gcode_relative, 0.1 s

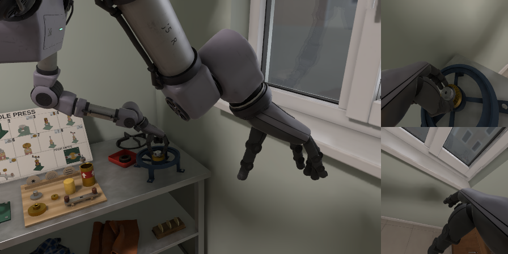R 487 -386 411, 0 0 -100, 100 0 0, 96, tips 15 -12 123, 26 105 124, 5 106 125, -16 106 122, -40 102 103. L 340 382 90, -1 -1 -100, -99 -15 1, 36, tips 15 -21 124, 23 -72 125, 5 -72 125, -11 -40 66, -27 -38 59. Base. Camera 253 -793 674, 19 91 -37, 98 -21 -1

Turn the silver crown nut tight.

T2 G91 G1 X0.6 Y-0.8 Z-0.2 A0.1 B0.0 C11.2 S36.0
